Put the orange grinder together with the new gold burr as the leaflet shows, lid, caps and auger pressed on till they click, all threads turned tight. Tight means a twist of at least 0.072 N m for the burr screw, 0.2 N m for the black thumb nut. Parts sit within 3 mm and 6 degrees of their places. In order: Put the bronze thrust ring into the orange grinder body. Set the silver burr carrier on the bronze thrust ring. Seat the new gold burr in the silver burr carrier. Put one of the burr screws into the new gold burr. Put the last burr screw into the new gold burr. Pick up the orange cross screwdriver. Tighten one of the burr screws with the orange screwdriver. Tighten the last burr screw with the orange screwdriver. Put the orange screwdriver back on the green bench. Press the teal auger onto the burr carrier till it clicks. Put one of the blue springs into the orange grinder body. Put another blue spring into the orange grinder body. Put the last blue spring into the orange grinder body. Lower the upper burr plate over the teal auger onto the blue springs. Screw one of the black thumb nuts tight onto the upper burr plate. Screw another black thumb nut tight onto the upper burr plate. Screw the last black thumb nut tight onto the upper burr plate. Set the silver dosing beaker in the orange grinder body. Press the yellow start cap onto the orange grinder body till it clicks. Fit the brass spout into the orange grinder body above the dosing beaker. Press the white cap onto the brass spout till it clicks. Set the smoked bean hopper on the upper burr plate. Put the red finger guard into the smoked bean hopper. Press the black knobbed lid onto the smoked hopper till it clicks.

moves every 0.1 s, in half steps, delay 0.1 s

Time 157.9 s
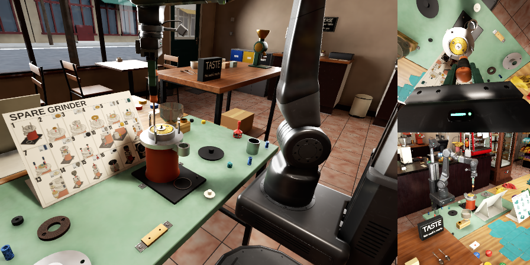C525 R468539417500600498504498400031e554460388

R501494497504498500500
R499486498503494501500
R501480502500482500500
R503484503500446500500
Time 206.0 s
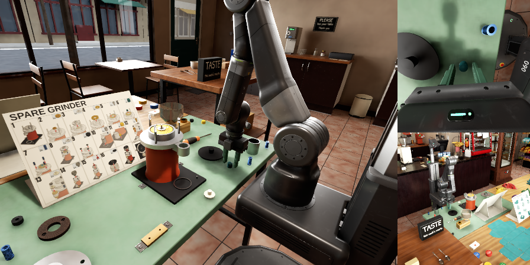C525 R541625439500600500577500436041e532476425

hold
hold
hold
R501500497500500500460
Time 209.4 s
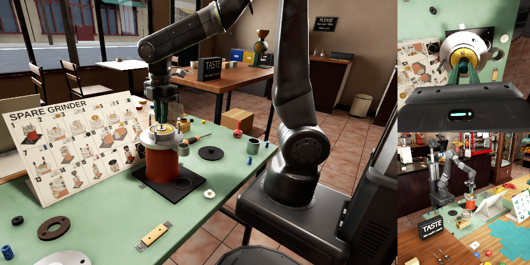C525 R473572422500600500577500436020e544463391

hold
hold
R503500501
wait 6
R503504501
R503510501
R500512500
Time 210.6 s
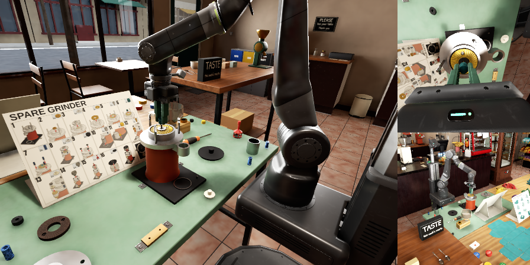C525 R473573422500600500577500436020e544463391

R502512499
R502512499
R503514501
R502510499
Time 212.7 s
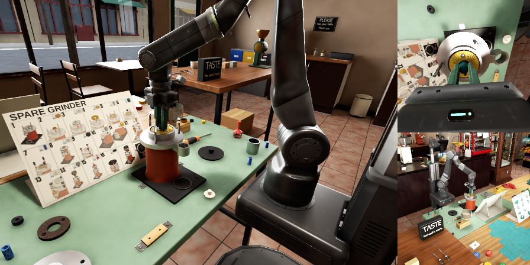C525 R473577422500600500577500436020e541464391

hold
hold
hold
R502490499
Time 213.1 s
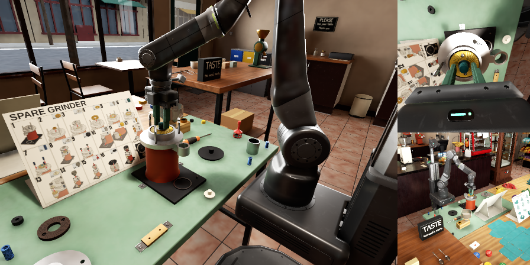C525 R473577422500600500577500436036e542464391

R502474499
R502456499
R506444500
R531450508
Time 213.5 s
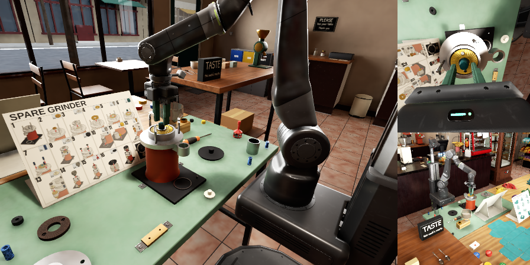C525 R473571422500600500577500436036e545463391

R569468519
R598490527
R609512529
R609528529
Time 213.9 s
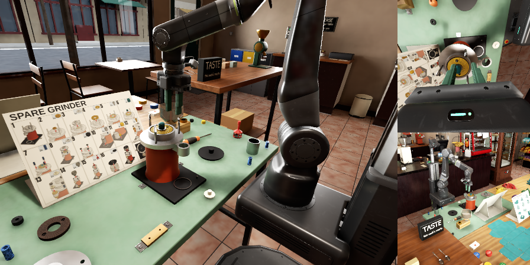C525 R486564426500600500577500436036e558459389

R607538528
R604544527
R602548528
R600550529
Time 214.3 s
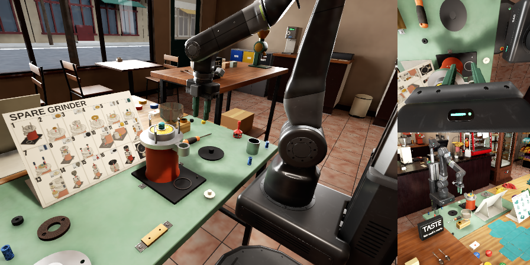C525 R510572432499600499577500436036e569458388

R600552527
R598556527
R596558528
R595560526
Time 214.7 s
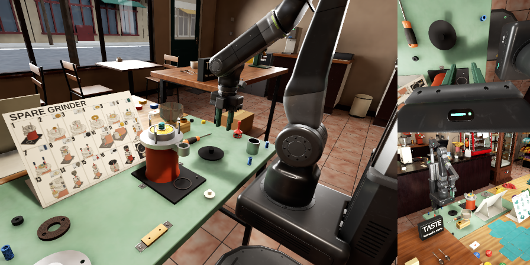C525 R532584438499600499577500436036e571458389

R595564526
R589566526501500497500
R581568523
R566562518
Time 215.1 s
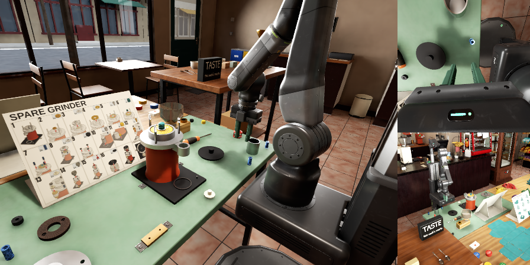C525 R552598444499600499577500436036e565459399

R543552512
R522536507
hold
hold
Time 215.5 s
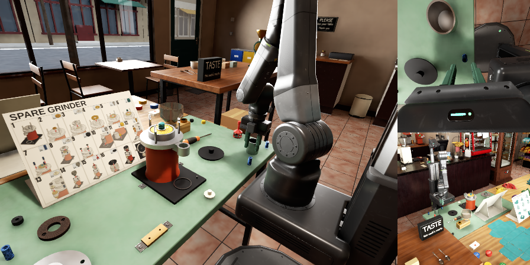C525 R562610446500600499577500436036e560464416

hold
hold
hold
hold
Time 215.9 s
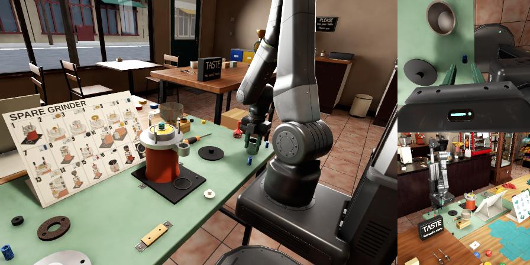C525 R562609447500600500577500436036e560464416

R499502498
hold
hold
hold
R500520496
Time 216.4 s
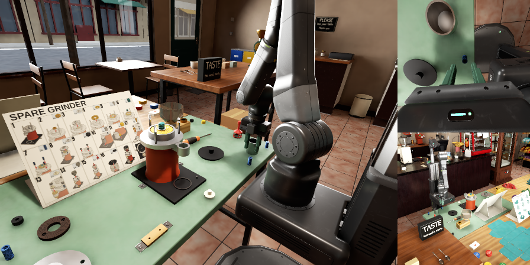C525 R562610446500600500577500436036e560464416

R500540494
R500550496500502500500
R501548497
R501542497
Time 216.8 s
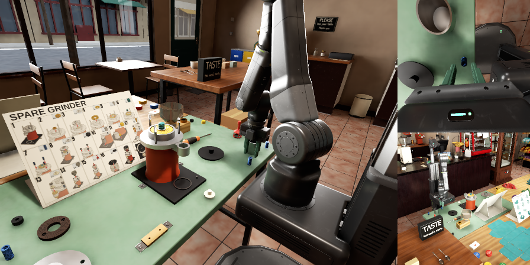C525 R562617446500600500577500436036e554468426

R499532498
R499518498
hold
hold
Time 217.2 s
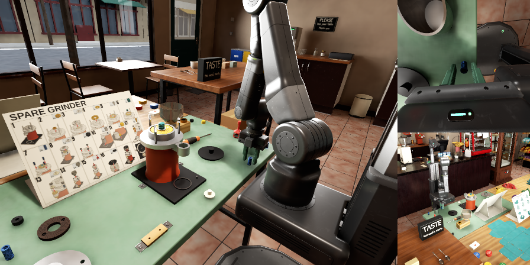C525 R562624445500600500576500435036e549475436

hold
hold
R500500500500500500464
hold
hold
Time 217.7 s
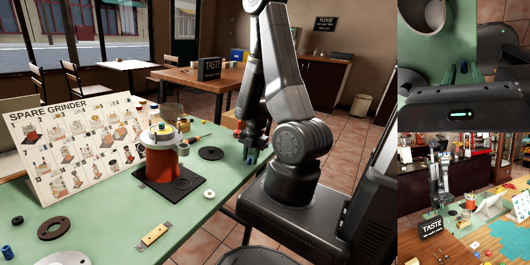C525 R562624446500600500576500436036e549475436

hold
hold
hold
R501496497
R501480497
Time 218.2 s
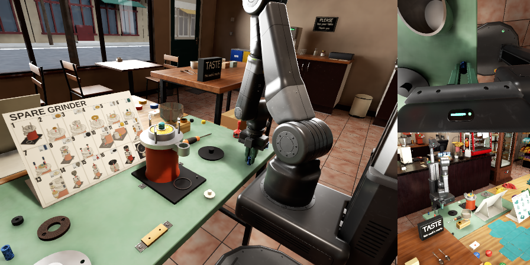C525 R562624446500600500576500435015e549475436

R497460497
R478438493500504500500
R455424489500510500500
R436418483500514500500
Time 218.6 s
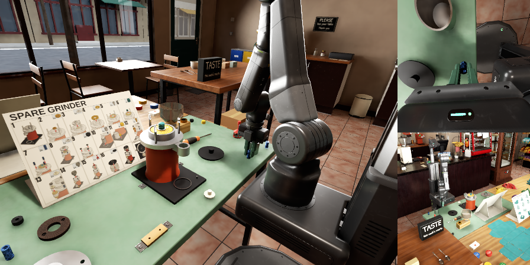C525 R559614445500600500575500434015e554468424

R424418479500516500500
R418420480500516500500
R413422479498518501500
R411424480499520503500
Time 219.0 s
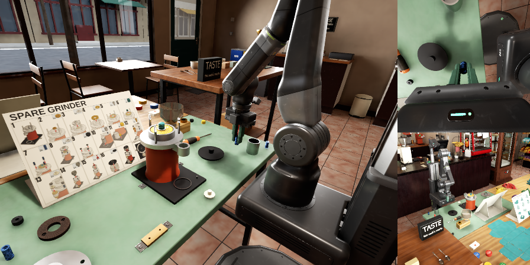C525 R542596441501600501566500425015e563459398

R411426480499520503500
R411428478498520501500
R408430477498520501500
R406432478498520501500
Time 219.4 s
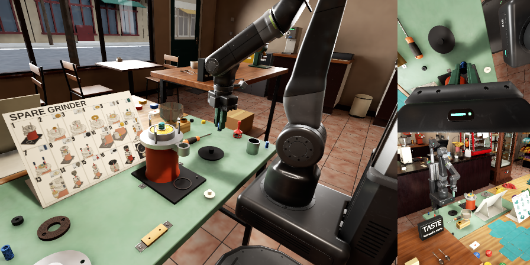C525 R520578435500600501552500415015e571458388

R404432478498520501500
R402436479498518501500
R404442476500516500500
R406456478500514500500
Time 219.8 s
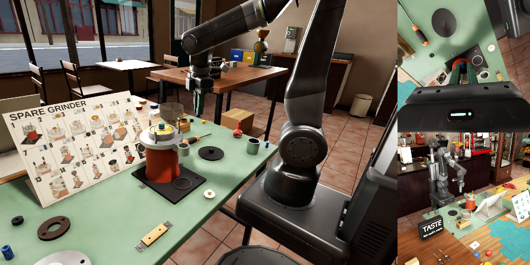C525 R502565431501600500541500409015e568458388

R416474480499512503500
R449504489499508503500
R483526496
R500522500
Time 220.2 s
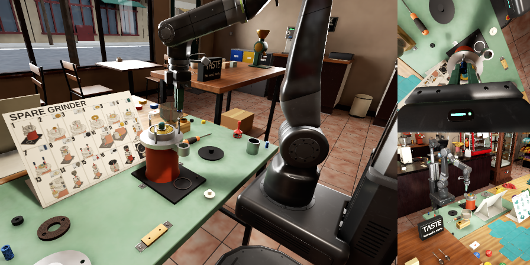C525 R487563427500600500534500406015e558459389

hold
R502500499
hold
hold
hold
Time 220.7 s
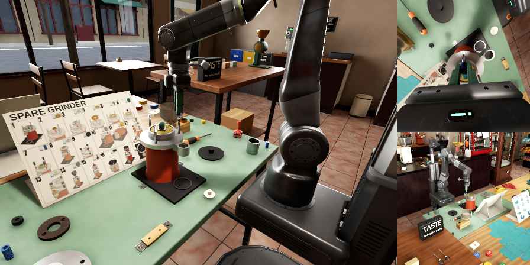C525 R487564427500600500534500406015e558459390

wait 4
R503500501
hold
hold
hold
R502504499
R502508499
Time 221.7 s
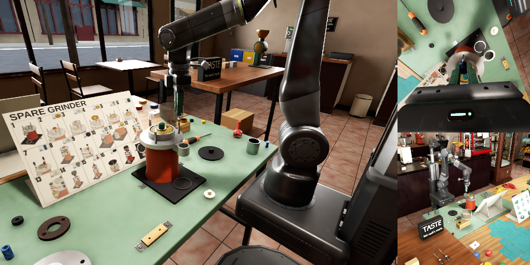C525 R487564427500600500534500406015e558459390

R502512499
R502514499
R502514499
R500514500
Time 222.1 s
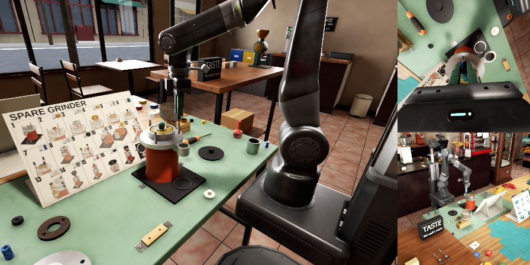C525 R488567427500600500534500406015e557460390

R501522502
R503530501
R502540499
R502546499
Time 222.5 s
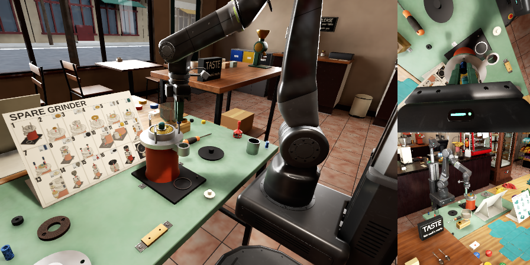C525 R487573427500600500534500406015e554460391

R502540499
R502528499
R502518499
R502510499
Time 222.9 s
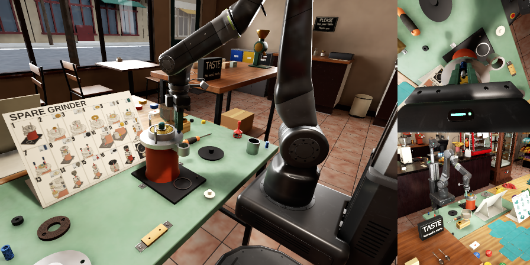C525 R488581427500600500534500406015e548462392

R502504499
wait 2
R501500502500500500521
hold
R502500499
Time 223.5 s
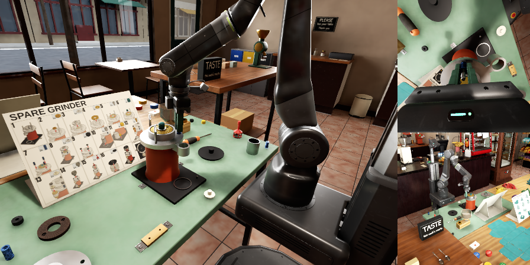C525 R487582427500600500534500406015e548462393

hold
hold
hold
R500488500
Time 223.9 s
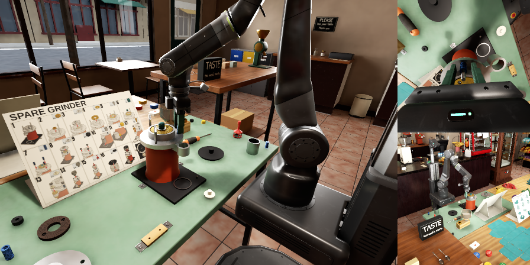C525 R488582427500600500534500406036e547462393

R500470500
R499456498500498500500
R495446493500496500500
R475448473500490500500
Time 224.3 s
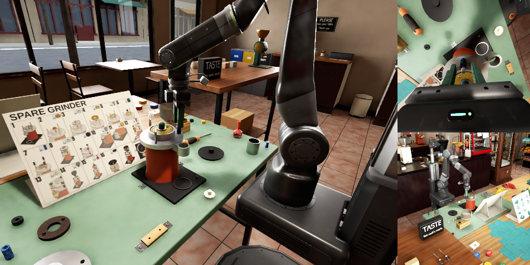C525 R487575427500600500535500406036e551461392

R447458445500482500500
R425474426500476500500
R416492418500472500500
R415508415500468500500
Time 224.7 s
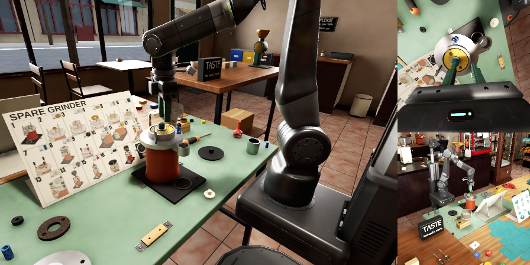C525 R474567414500600500549501413036e551461388

R415516415500466500500
R415522415498466501500
R415526416498466501500
R417530416498464501500
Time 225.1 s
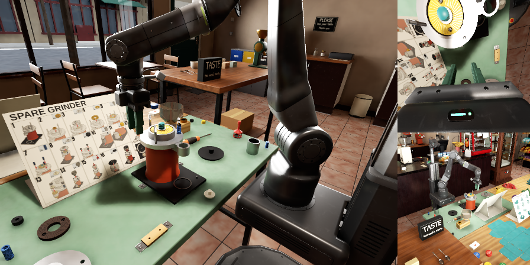C525 R455571395500600501569500428036e536465383

R417532416498462501500
R418534418498462501500
R419538419499462503500
R419540419499462503500
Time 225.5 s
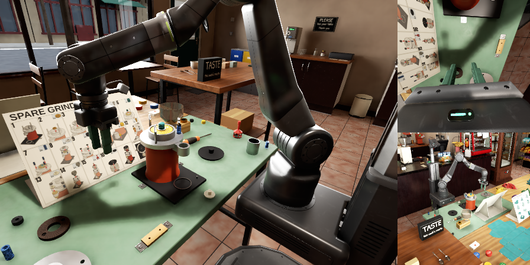C525 R437578377501600500587499450036e520474375

R419542419498462501500
R419544421498464501500
R419546421501466502500
R421548421501466502500
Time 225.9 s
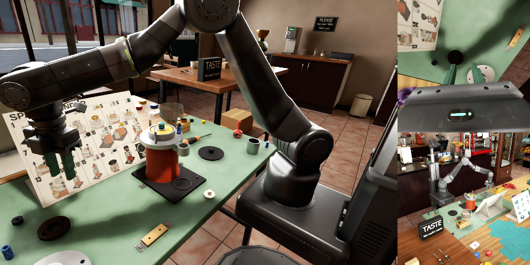C525 R418588359501600500597499476036e504488366

R424552422498468501500
R426558427498472501500
R432562432499474503500
R445560446499478503500
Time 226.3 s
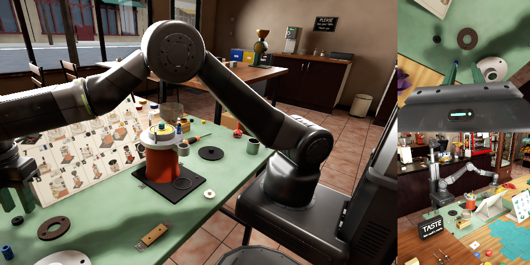C525 R401600342501600501600499499036e490508355

R466552466499486503500
R484536485498492501500
R494514496
hold
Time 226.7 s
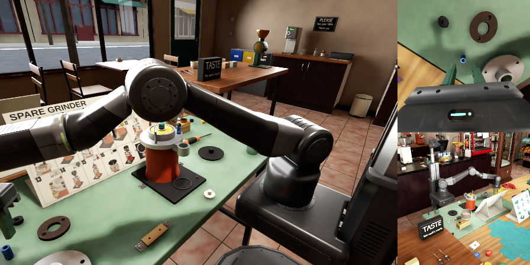C525 R394610335501600500600499509036e482525350

R503498501501500502500
hold
hold
hold
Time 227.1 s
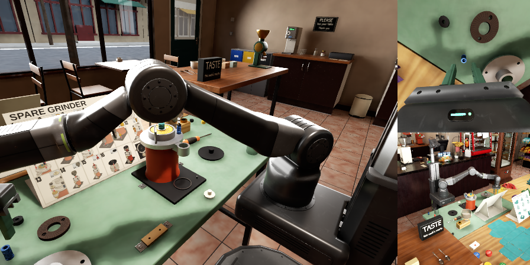C525 R394610335500600500600500509036e482525350

hold
R503496501
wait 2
R504498500
hold
R503500501
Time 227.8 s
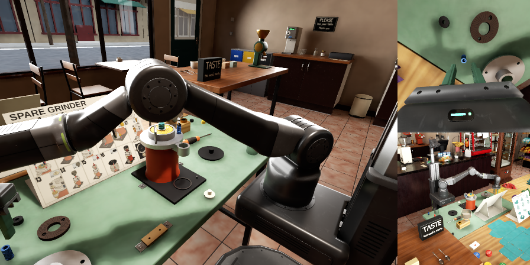C525 R394609336500600500600500509036e482525350

R503520501
R503540501
R502548499
R500546500
